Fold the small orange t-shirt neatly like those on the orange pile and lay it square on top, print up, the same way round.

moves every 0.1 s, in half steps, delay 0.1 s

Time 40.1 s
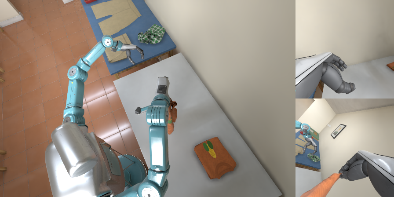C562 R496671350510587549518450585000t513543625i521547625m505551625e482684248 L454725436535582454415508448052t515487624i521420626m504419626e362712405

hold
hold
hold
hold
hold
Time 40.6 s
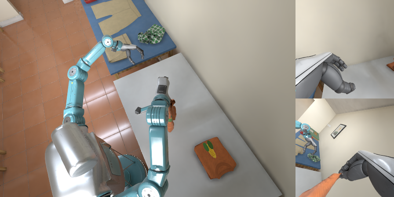C562 R496671350510587549518450585000t513543625i521547625m505551625e482684248 L454725436535582454415508448052t515487624i521420626m504419626e362712405

hold
hold
hold
hold
hold
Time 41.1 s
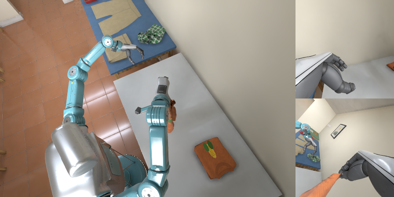C562 R496671350510587549518450585000t513543625i521547625m505551625e482684248 L454725436535582454415508448052t515487624i521420626m504419626e362712405

hold
hold
hold
hold
hold
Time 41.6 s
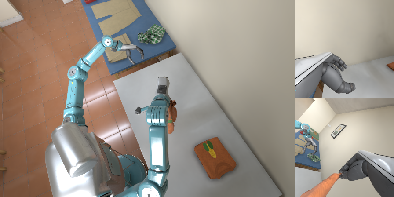C562 R496671350510587549518450585000t513543625i521547625m505551625e482684248 L454725436535582454415508448052t515487624i521420626m504419626e362712405

hold
hold
hold
hold
hold
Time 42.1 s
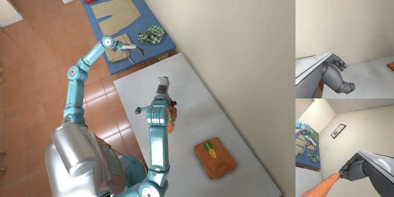C562 R496671350510587549518450585000t513543625i521547625m505551625e482684248 L454725436535582454415508448052t515487624i521420626m504419626e362712405

hold
hold
hold
hold
hold
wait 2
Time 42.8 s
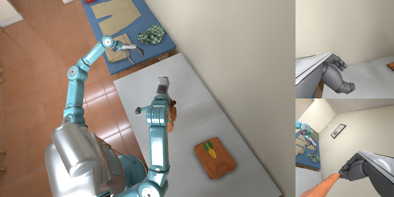C562 R496671350510587549518450585000t513543625i521547625m505551625e482684248 L454725436535582454415508448052t515487624i521420626m504419626e362712405

hold
hold
hold
hold
hold
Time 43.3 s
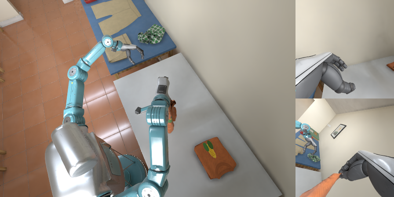C562 R496671350510587549518450585000t513543625i521547625m505551625e482684248 L454725436535582454415508448052t515487624i521420626m504419626e362712405

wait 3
R497500499 L500500496500504500500
R493500499500498500500 L503500492501508502500
R490500498 L507502486503512501500
R488500497500498500500 L509502481504514500500t500501500i500499500
R483500497500496500500 L511502475504518500500
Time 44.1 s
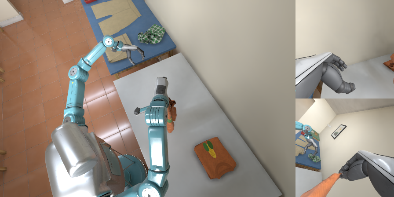C562 R495671349510587549517450585000t513543625i521547625m505551625e482684247 L455725434532583453412508454052t515487624i521420626m504419626e364712405

R480500496 L514500474504522498500m500499500
R480500496500496500500 L514502472504524498500
R479500498500496500500 L514504472504522500500i500499500
R479500497500496500500 L514504472504522500500
R479500497500494500500 L515504469504522500500t500501500m500499500
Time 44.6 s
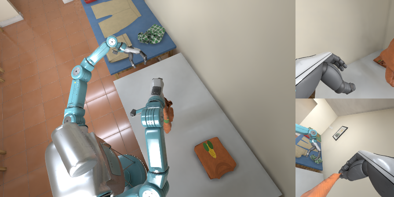C562 R489671349508587549514450585000t513543625i521547625m505551625e483684246 L458726426523584451404510473054t515488624i521419626m504419626e369712405

R480500496500494500500 L515506469504522500500
R480500496498494501500 L515504469504522500500t500501500i500499500
R479500497 L513504470504524498500
R477500497500494500500 L515506469504524498500t500501500m500499500
R479500497500494500500 L515506469506522499500
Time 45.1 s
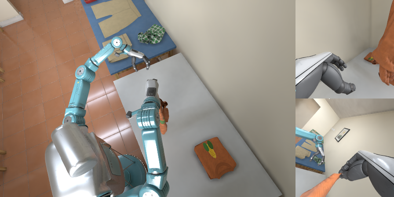C562 R484671348506587549511450586000t513543625i521547625m505551626e483684245 L462727418513586451401511494056t515489624i521418626m504418625e375712405

R480500496500494500500 L516504467506522499500
R478500495500494500500 L514506467504522498500
R476500496500494500500 L514506467504522498500e524496496
R479500497500494500500 L516508468504522498500e526494495
R479500497500492500500 L516508467504522498500
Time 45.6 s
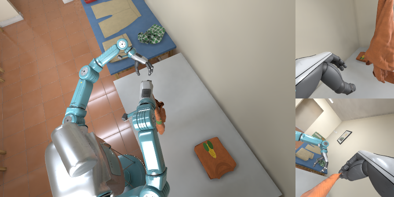C562 R478671347504587550506450586000t513543625i521547625m505551626e484684243 L465728410504588453402512515057t515489625i521418626m504417625e381712403

R479500497500492500500 L515510465504522500500
R476498496500492500500 L517508464504522498500
R476500496500492500500 L517508464504524498500
R478500495500492500500 L515508465504524498500
R479500497500492500500 L517510464504522498500
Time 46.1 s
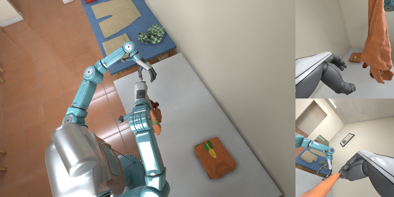C562 R472671346500587550500450587000t513543625i521547625m505551626e484684243 L469731400496590457408513536057t515489625i521418626m504417625e389712401

R478500495500490500500 L517510464504522498500
R478500495500490500500 L514510467504520498500
R483500497500492500500 L514508472504516498500
R487500499 L510506478504514498500
R488500499498496501500 L506506484502510499500
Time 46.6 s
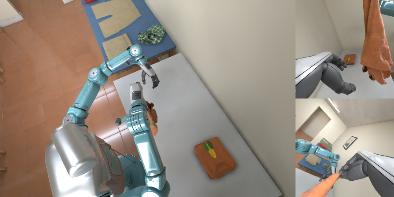C562 R466671345497587550494450586000t512543625i521547625m505551626e484685243 L473733392490592461416512552057t515489625i521418626m504417625e396712399

hold
L501500497
hold
hold
hold
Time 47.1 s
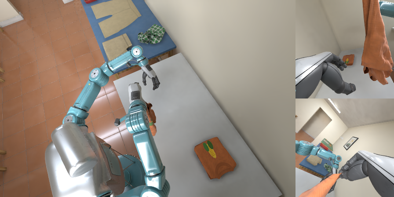C562 R465671344496587549493451587000t512543625i521547625m505551626e484685244 L473734390489592462417512555057t515489625i521418626m504417625e398712398

hold
hold
hold
hold
hold
